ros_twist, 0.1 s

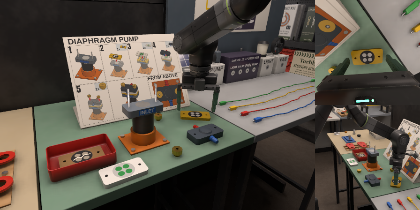R 487 413 36, 0 0 -100, 23 -97 0, 110. Camera -204 329 340, 87 29 -40, 32 -95 1

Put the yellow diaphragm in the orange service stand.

twist: {linear: {x: -0.013, y: -0.001, z: -0.058}, angular: {x: 0.00, y: 0.00, z: 0.00}}
gripper: {position: 0.110}
